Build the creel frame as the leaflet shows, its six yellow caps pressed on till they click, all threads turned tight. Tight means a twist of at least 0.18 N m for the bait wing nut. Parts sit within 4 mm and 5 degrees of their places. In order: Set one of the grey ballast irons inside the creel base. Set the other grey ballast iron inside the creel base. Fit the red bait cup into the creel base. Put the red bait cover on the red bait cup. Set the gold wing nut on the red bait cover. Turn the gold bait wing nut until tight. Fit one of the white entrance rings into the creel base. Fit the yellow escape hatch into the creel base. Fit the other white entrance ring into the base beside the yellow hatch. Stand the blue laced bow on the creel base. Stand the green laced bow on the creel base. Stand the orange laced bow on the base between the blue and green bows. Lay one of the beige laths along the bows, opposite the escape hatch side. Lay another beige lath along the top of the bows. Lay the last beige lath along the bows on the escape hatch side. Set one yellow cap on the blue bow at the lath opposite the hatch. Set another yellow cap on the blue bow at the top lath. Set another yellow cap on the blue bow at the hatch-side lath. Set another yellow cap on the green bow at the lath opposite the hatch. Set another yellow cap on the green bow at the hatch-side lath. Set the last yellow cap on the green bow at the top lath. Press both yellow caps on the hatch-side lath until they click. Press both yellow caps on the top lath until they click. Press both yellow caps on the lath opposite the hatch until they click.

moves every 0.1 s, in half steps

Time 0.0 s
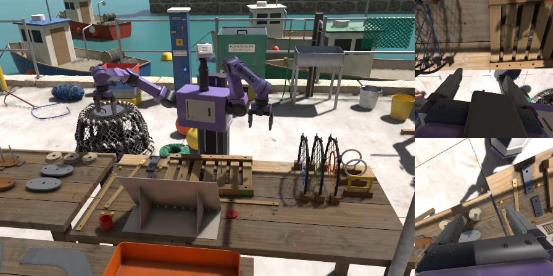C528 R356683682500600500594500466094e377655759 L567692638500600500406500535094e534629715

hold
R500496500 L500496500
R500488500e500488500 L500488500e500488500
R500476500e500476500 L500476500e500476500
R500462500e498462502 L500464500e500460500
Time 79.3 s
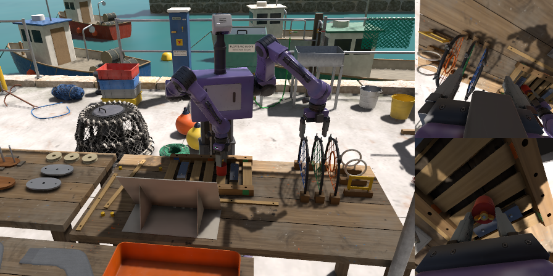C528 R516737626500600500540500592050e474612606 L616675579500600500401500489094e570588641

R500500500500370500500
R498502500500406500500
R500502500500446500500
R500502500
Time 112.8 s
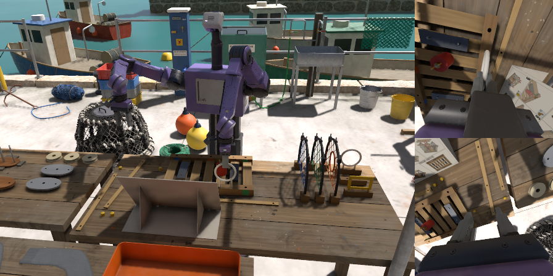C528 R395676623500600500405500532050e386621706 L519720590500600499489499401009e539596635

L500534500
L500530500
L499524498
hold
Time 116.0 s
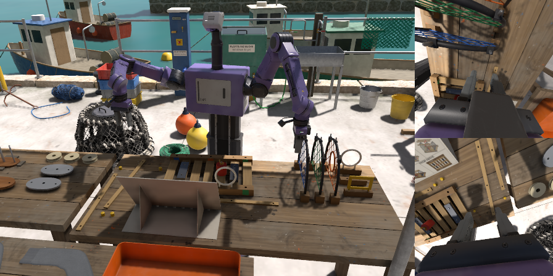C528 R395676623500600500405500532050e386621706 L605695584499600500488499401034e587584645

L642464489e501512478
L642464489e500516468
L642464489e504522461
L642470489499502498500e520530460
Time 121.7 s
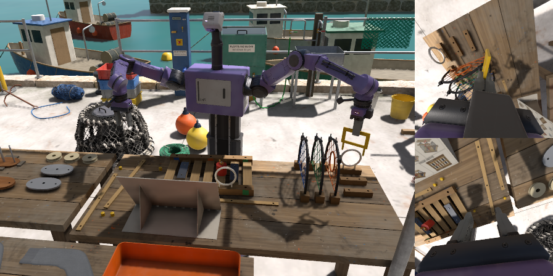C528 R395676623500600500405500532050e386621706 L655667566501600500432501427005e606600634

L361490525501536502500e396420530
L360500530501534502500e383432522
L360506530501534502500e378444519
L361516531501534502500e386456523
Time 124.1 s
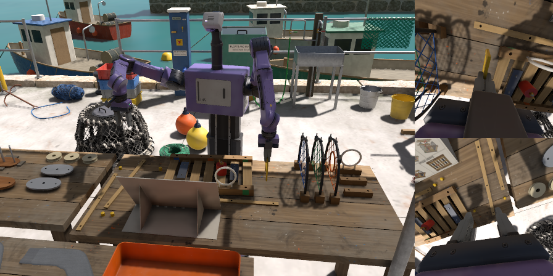C528 R395676623500600500405500532050e386621706 L570715594500600499401500512005e561587636

B493500500
B481500500
B467500499
B454500498
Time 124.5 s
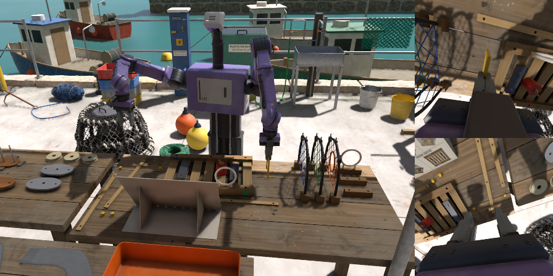C528 R398677629501600501405500532050e388621712 L573715601500600500401500511005e564587643

B444500497
B437500498
B434501498
B433501499
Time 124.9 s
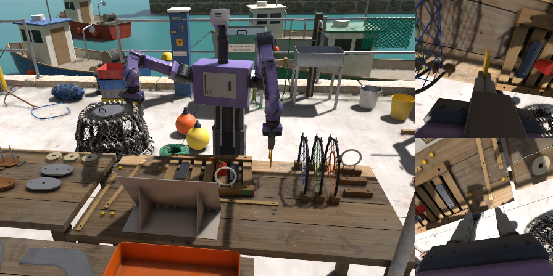C528 R406676656500600500405500532050e396621735 L580714626500600499401500512005e571587666

B436501500
B441500502
B450500502
B462500501
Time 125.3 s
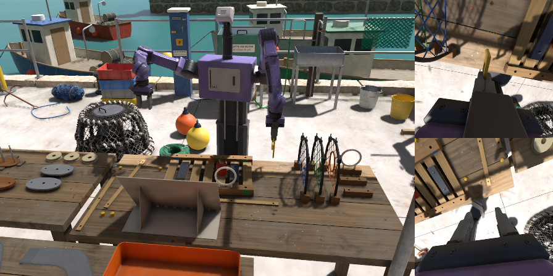C528 R414675678500600499405500532050e403621758 L588714649500600499401500511005e579587689

L498502494502500499500 B476500500
B489500500
hold
hold
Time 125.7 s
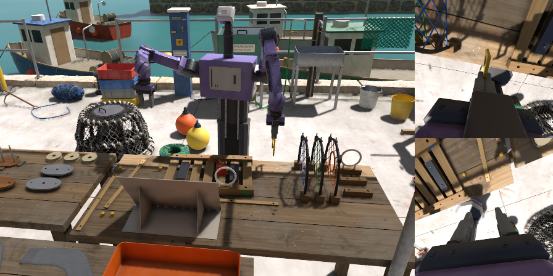C528 R415676682500600500405500532050e405621765 L589714652500600500401500512005e580587695

hold
hold
hold
hold
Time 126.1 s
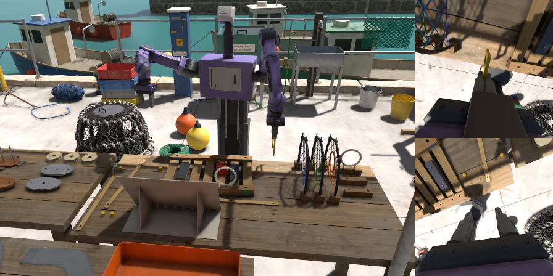C528 R415676681500600500405500532050e405621764 L589714652500600500401500511005e580587694

hold
hold
L461502504500516500500
L423502510500530500500
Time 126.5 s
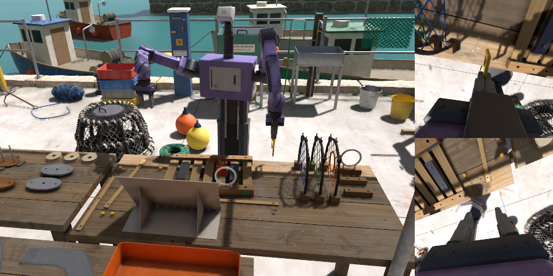C528 R415676681500600500405500532050e405621764 L587715652500600500401500515005e580587695

L390502517500544500500
L377502517500548500500
L375504518500550500500
L377504515501550502500
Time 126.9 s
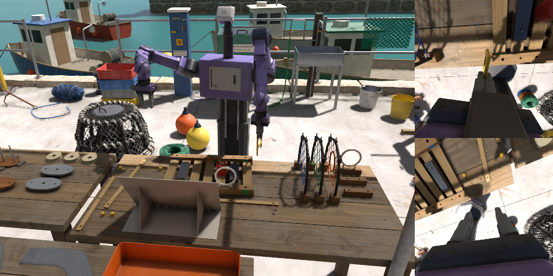C528 R414676681500600500405500532050e405621764 L567715655501600500409501541005e571588697

L379504517501548502500
L379504517501548502500
L377504517501548502500
L377504515501550502500
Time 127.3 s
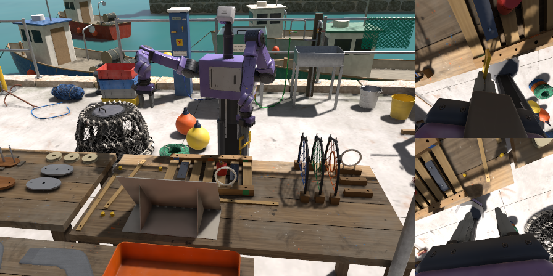C528 R415676681500600500405500532050e405621764 L547716658501600500423501564005e563590699

L377504515501550502500e471518495
L377504517501550502500e477520487
L379504517501548502500e482522478
L379504517501548502500e481526475
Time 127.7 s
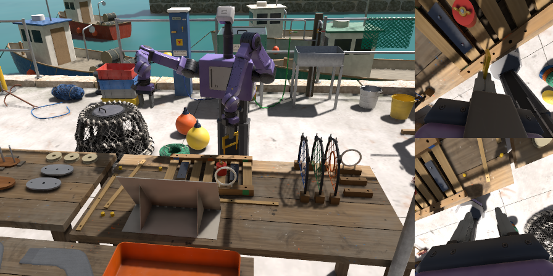C528 R415676681500600500405500532050e405621764 L527717660500600500444500583005e558593698

L379504515501548502500e481532473
L377504515501548502500e481538466
L377504515498548501500e481544462
L377504517498548501500e480550458
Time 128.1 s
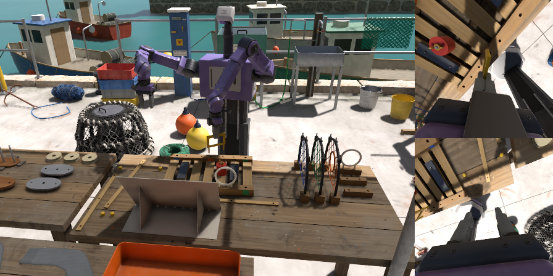C528 R415676681500600500405500532050e405621764 L507717663500600500469500595005e554599693

L379504517499548503500e479560454
L379502517501548502500e476566458
L378504515501548502500e471578457
L385508515501546502500e470586459
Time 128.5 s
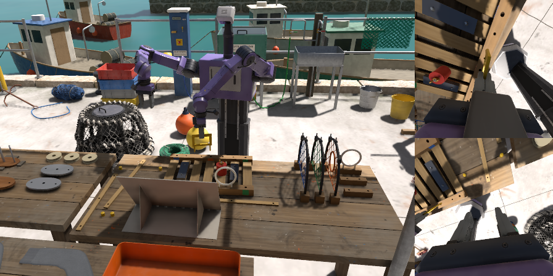C528 R415676681500600500405500532050e405621764 L487718665500600501496499600005e550609686

L411524510501536502500e474586464
L441536507499524503500e480576471
L472534503e488550483
Le497524490
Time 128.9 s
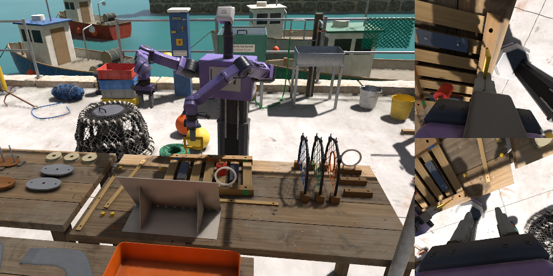C528 R414676681500600500405501532050e405621764 L477723666500600500510500600005e547622681

hold
hold
hold
hold
L501502502501502497500
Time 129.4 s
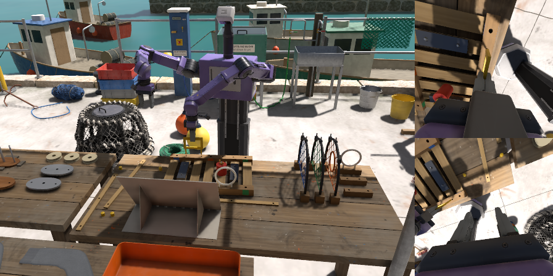C528 R415676681500600500405500532050e405621764 L477723667499600500510500599005e547623680

L503504503
L501510504
L501516502e500514494
L501524502e501522489
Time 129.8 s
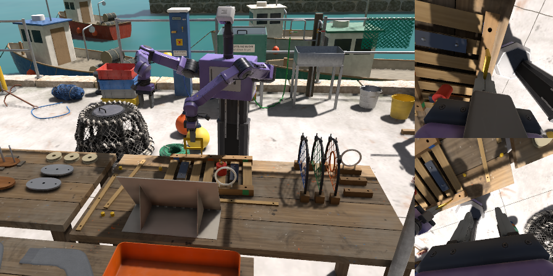C528 R415676681500600500405500532050e405621764 L477725667500600501511499599005e546624680

L500530500e503526489
L500534500e499526492
L502534499e496528493
L503534501e494526496
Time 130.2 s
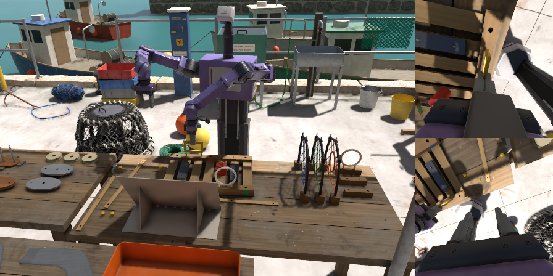C528 R415676681500600500405500532050e405621764 L477730667500600501511499599005e546629679

L503534501e498526494
L503528501e500524494
L502520499e503524491
Le504518492
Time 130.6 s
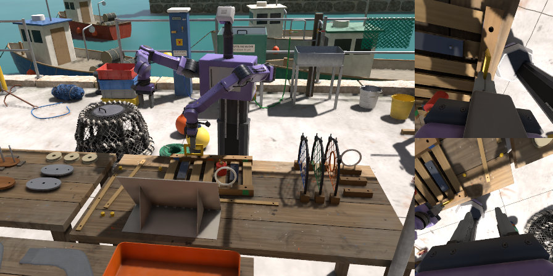C528 R415676681500600500405501532050e405621764 L477735667500600500511500599005e546633678

L502504499
hold
hold
hold
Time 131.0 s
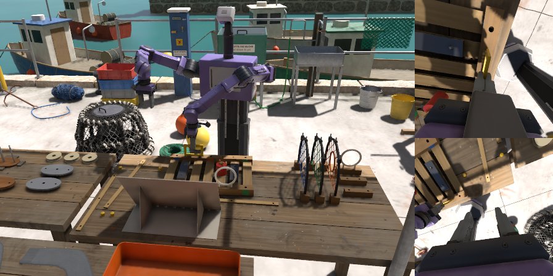C528 R415676681500600500405500532050e405621764 L477735667500600501511499599005e546634677

L501502502499500498533
hold
hold
L502500499
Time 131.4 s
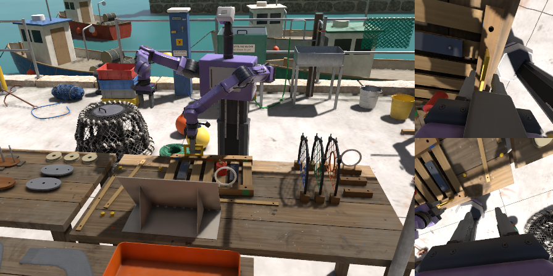C528 R415676681500600500405500532050e405621764 L477735667500600500511500599038e546634677

L502494499
L506464498
L513432496
L545418483
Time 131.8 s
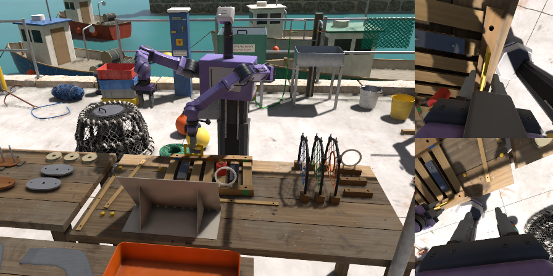C528 R415676681501600500405501532050e405621764 L478729667500600500511500599038e547631677

L581422471e580426476
L610430462e602428471
L620434456
L624438455
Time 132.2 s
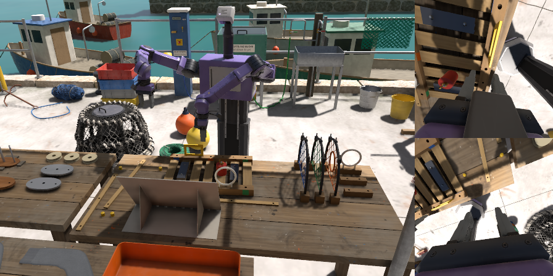C528 R415676681501600500405501532050e405621764 L495717660500600500511500599038e562618673

L624438455
L623438458e621454496
L623438458
L625440457
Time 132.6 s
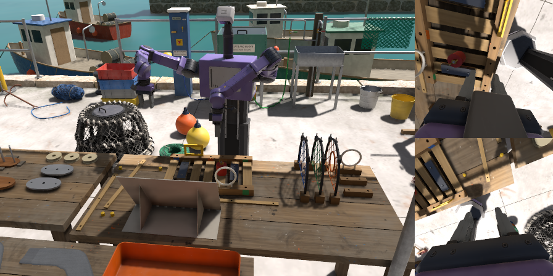C528 R414676681501600500405501532050e405621764 L514707653500600500511500599038e582610672

L626440454
L627438456501502497500e621480523
L625438457e621488528
L625440457e618496533
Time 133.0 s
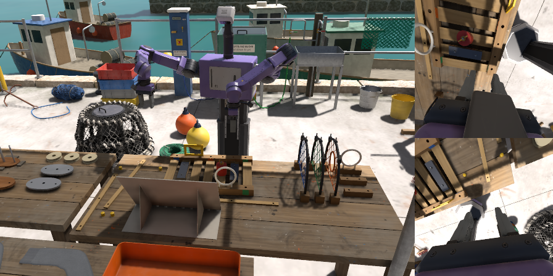C528 R415676681501600500405501532050e405621764 L535697646500600500512500599038e602606676

L625442457e611500537
L627446456e606508541
L631452457
L634462460
